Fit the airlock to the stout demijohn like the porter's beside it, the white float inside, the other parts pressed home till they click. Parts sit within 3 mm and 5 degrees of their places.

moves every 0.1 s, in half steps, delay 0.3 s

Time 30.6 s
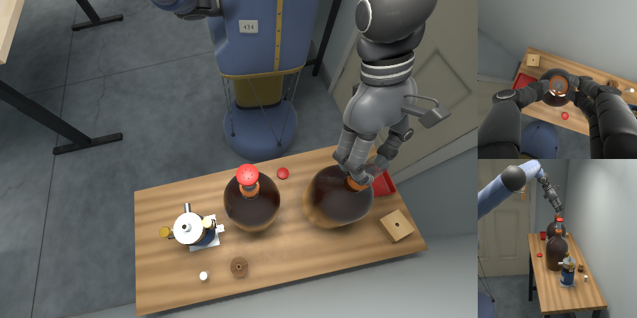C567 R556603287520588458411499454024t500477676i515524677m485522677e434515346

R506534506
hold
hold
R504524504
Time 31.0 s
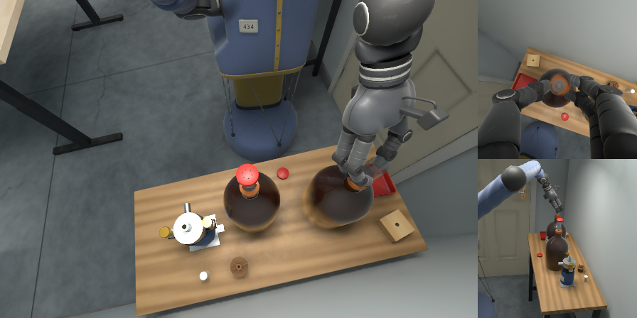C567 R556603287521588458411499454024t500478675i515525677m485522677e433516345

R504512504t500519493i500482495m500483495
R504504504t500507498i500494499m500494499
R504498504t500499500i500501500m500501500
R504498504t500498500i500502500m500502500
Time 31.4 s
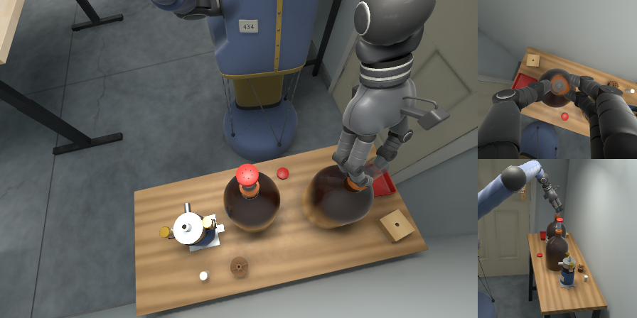C567 R556603287520588458411499454024t500478675i515525677m485523677e434516345

Rt500497500i500502500m500502500
Rt500496500i500503500m500503500
Rt500493501i500505500m500506500
Rt500493501i500505500m500507500
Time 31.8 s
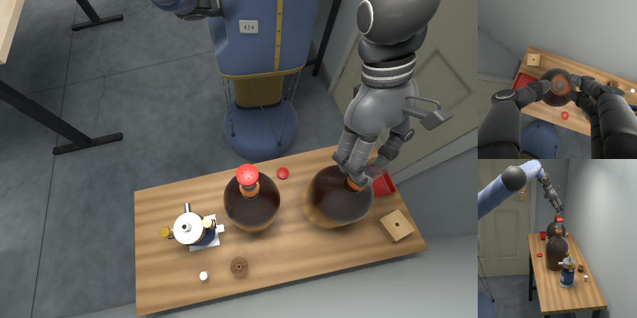C567 R556603287520589459411499454029t500476675i515529678m485526677e434516346

Rt500494501
R500496503t500494500i500503500m500504500
R499488507t500493500i500504500m500505500
R496476513i500503500
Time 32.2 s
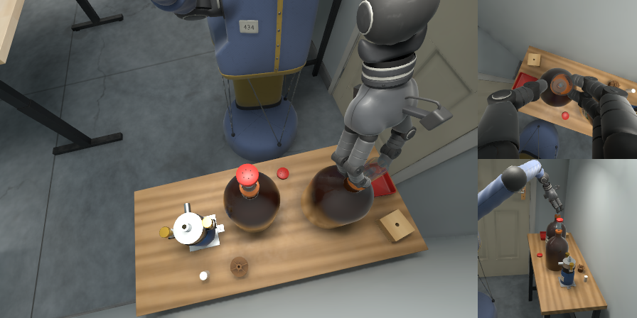C567 R557603287521589459411499454042t500469676i515534678m485532678e434516345

R493456521
R485438524t500504500i500496500m500496500
R468428502493500496500
R450434472486500492500i500495500e433492527
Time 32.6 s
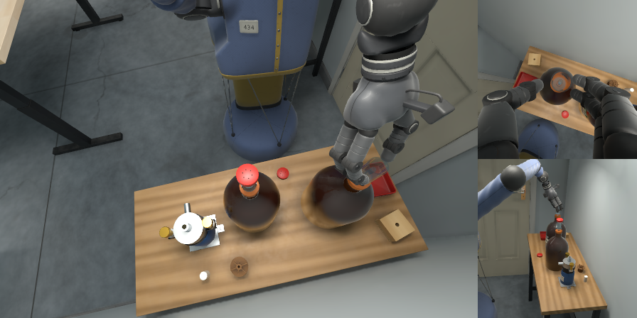C567 R555600289521589459411499454053t500462676i515537678m485537678e432515346

R435458444481500491500t500500501i500501500m500501500
R432486430480498489500t500506499i500495499m500496499
R433514425481502491500t500502500i500498500m500498500
R435534430484506493500t500507498i500494499m500495499
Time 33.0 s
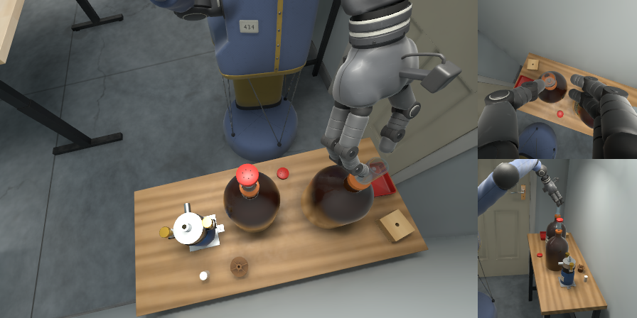C567 R549587288524586454411500454045t500466676i515533678m485533678e423511353

R436544437489510495500t500499501i500499501m500499501
R435550441493514496500t500505499i500497500m500497500e454540487
R431552445500518500500t500497501i500501501m500501501
R431552448506520503500
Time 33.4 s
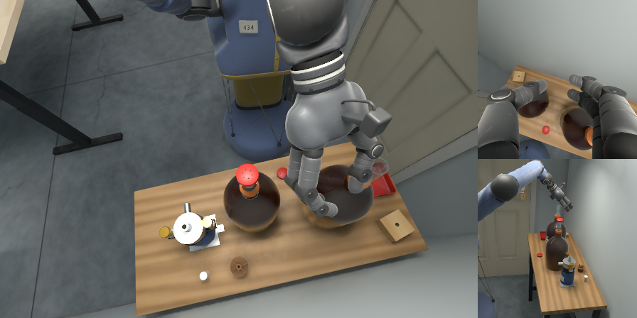C567 R532590270528577443410500456037t500470676i515530677m485530677e407518352

R428552448510522504500
R425554451514524505500i500501500
R427554455519526507500e508520480
R425556457521528507500e514518477
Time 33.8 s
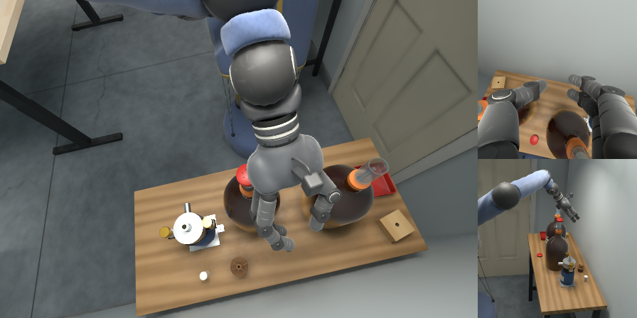C567 R516602258520578441405500468039t500469676i515530678m485530678e400526349

R427556458523526505500e513524474
R428562459524526504500e515528473
R430566464526526502500e525512480
R433568466526526502500e526514478
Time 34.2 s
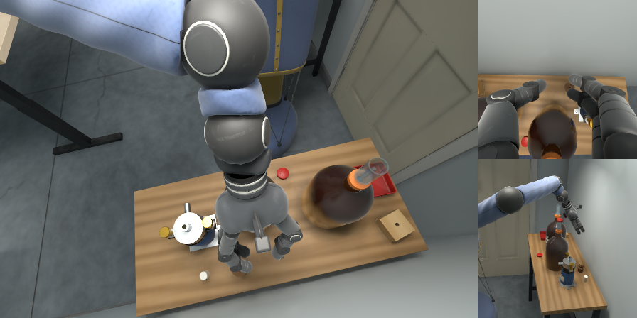C567 R502613249509585449401500484040t500468676i515530678m485530678e400530345

R434570471524526501500e518532470
R434578473524526498500e510550463
R437580476524524498500
R441584480523522497500
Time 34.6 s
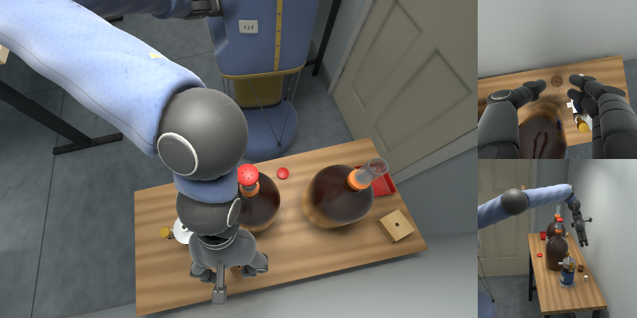C567 R484630240498595468400500505040t500468676i515530678m485530678e404533340

R446586484521522495500
R447588489520524497500
R456578491517520497500
R466566495514516497500
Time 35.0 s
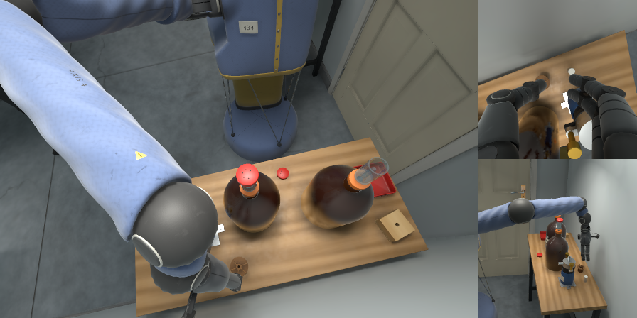C567 R470649235497599486403500523040t500468676i515530678m485530678e405544333

R476546499508510497500
R487528502504506498500
R496510502
hold
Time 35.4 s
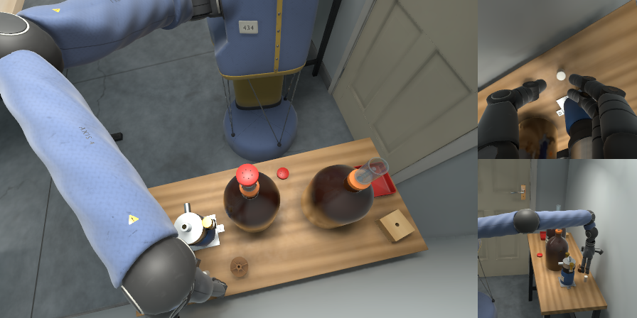C567 R461665234499600499407500536040t500468676i515530678m485530678e405556327

R501496501500500500500
hold
hold
R501504501
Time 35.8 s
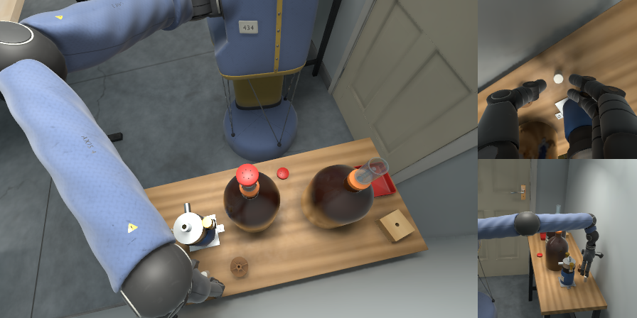C567 R460668233500600500407500538040t500468676i515530678m485530678e404559326

R501514501t500504500i500496500m500496500
R503528500t500505500i500495500m500495500
R501536499i500495500m500495500
R501530499t500501500i500499500m500499500
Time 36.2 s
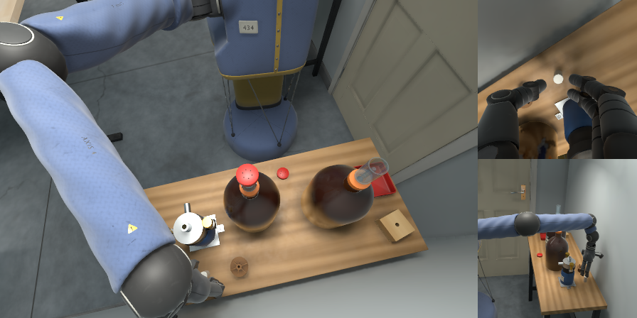C567 R460669233500600500407500538040t500468676i515530678m485530678e404560326

R501520501t500504499i500497499m500497499e504514493
R503506503t500501500i500499500m500499500e504506496
Rt500504499i500497499m500497499
Rt500503499i500497499m500497499
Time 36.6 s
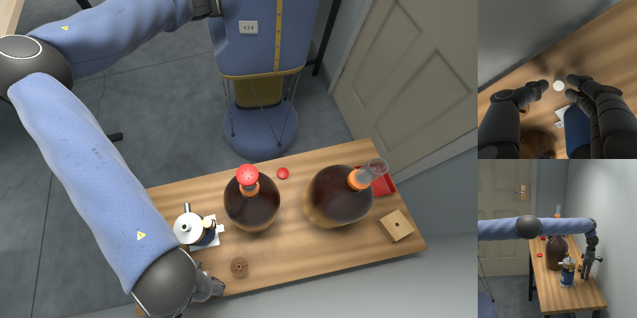C567 R459676233500600500408500538031t500473676i515526678m485526678e404564325

Rt500501500i500499500m500499500
Rt500502500i500498500m500498500
Rt500502501i500497501m500495501
Rt500503501m500497501
Rt500503501i500496501m500496501
Rt500504500i500495500m500495500
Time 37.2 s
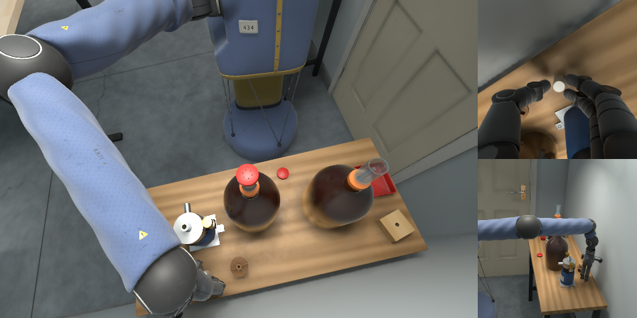C567 R460677233500600500407500538024t500476676i515523677m485523677e404564325

Rt500502500i500499500m500499500
Rt500503499i500497499m500497499
Rt500505498i500497498m500497498
R501488501
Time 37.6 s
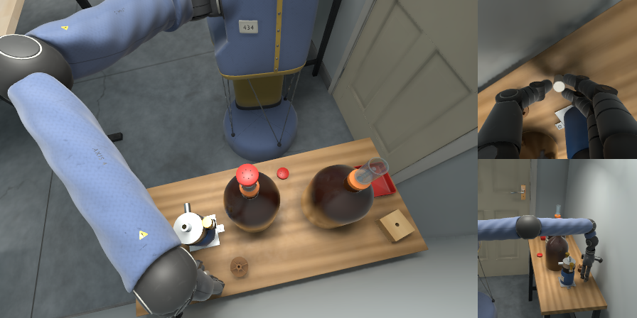C567 R460677233500600500407500538018t500479677i515519678m485519678e404564325

R501476501i500497499m500497499
R503458503
R502448504
R501454501
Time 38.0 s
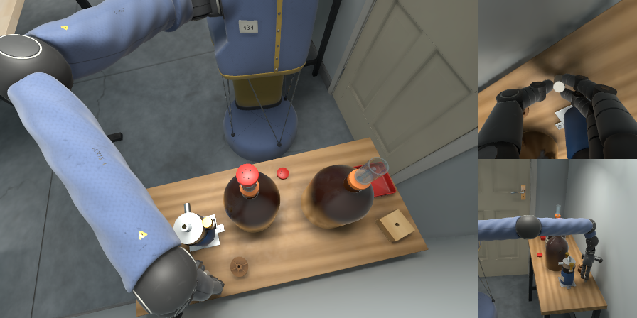C567 R460676233500600500407500538013t500482676i515517677m485517677e404563325

R501468501
R501484501
hold
hold
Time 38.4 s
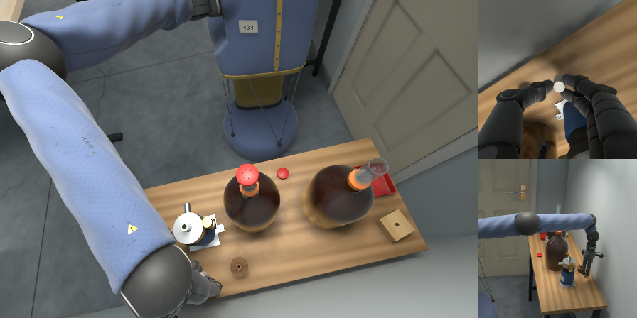C567 R460667233500600500408500538013t500482676i515517677m485517678e405559326

hold
R504486504
R507472507500498500500
R514452511500494500500e520460511
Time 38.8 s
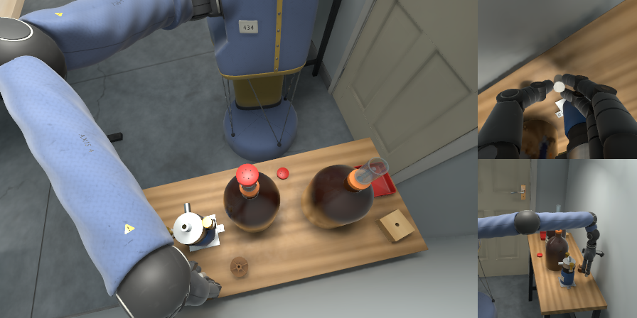C567 R460666233500600500408500538013t500482676i515517677m485517678e405558326

R523436519500494500500e529442516
R537416527500492500500e527444518
R545410531500492500500e527448518
R552410533500492500500e542434523
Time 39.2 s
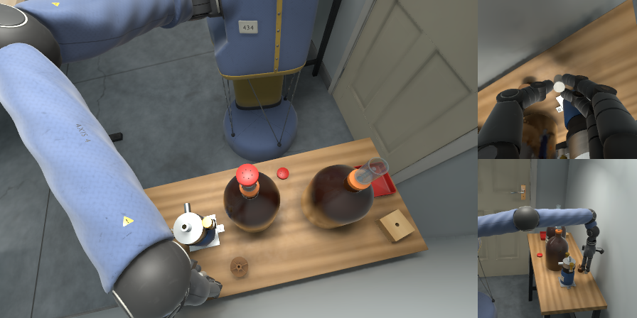C567 R461661234500600500407500536013t500482676i515517677m485517678e407554328

R557414535501492501500e547434526
R565418539501492501500
R569422538500492500500e546448521
R572428541500492500500e554442527
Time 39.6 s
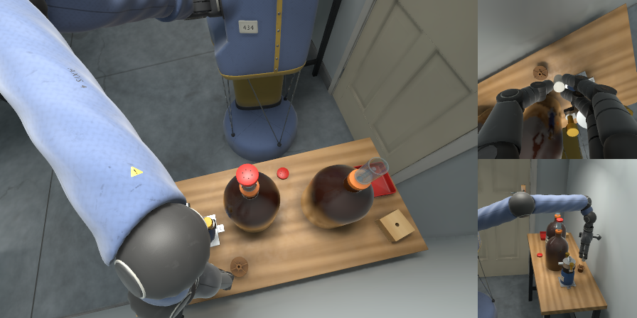C567 R471641240500600499405500530013t500482676i515517677m485517678e412539334

R576430542500492500500e556450523
R579434542501490499500
R580438543501490499500
R580444543501492501500e559462520
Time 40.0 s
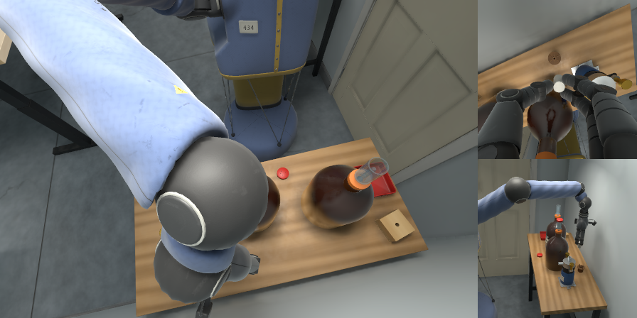C567 R486625249500600499403500524013t500482676i515517677m485517678e422525340

R582444545501492501500e566454529
R586444549500492500500e562460528
R583446552500492500500e553472523
R579446553501490499500e547476520
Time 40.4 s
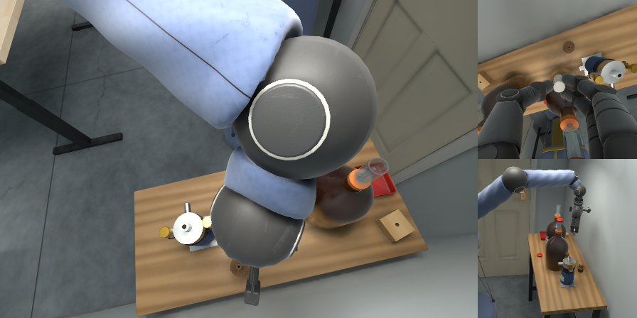C567 R503612257499600500402500518013t500482676i515517677m485517678e432516345

R575444555501490499500e545472526
R571444562501490499500e549456544
R564442566500488500500e542454551
R557438574500486500500
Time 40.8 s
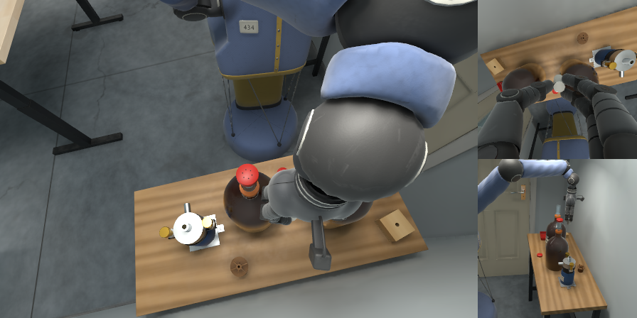C567 R518602266500600500401500512013t500482676i515517677m485517678e444508352

R550440575500484500500
R553450575501476499500
R560462571503470500500
R565480559501468501500
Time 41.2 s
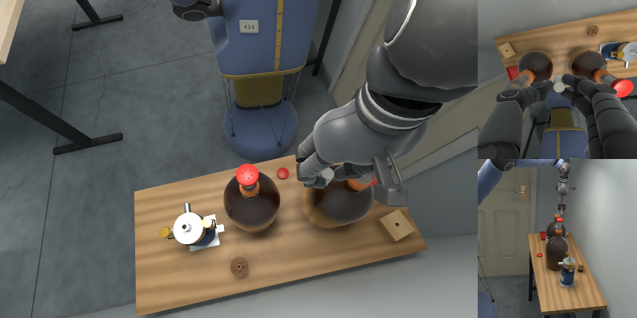C567 R533588282500600499400500502013t500482676i515517677m485517678e452498363

R566492544500470500500
R553496531501476499500
R537496522501484499500
R520496514500492500500
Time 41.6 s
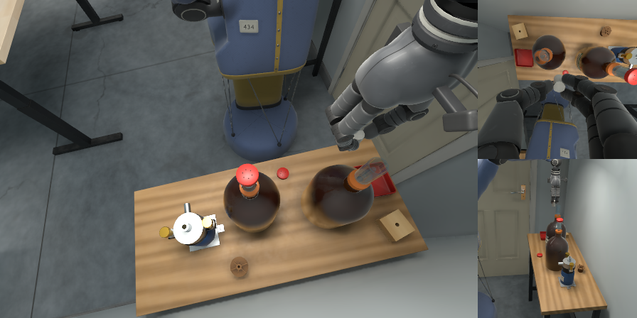C567 R546582296499600499402499480013t500482676i515517677m485517678e458492371

hold
R503496503
R501498501501500499500
hold
